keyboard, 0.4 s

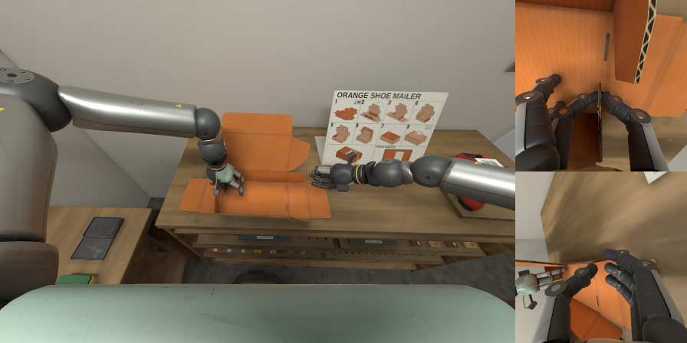R 218 529 378, -59 68 44, 71 69 -13, 9, tips 0 -14 145, 23 12 147, 0 13 147, -23 13 147. L -129 573 360, 0 100 5, -100 0 5, 0, tips 0 8 145, 23 -66 148, 0 -8 147, -23 -65 147. Base. Head 0 53. Camera 595, 0 80 61, 100 0 0

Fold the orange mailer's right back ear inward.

R> a29 f11 w48 i4 q5 j7
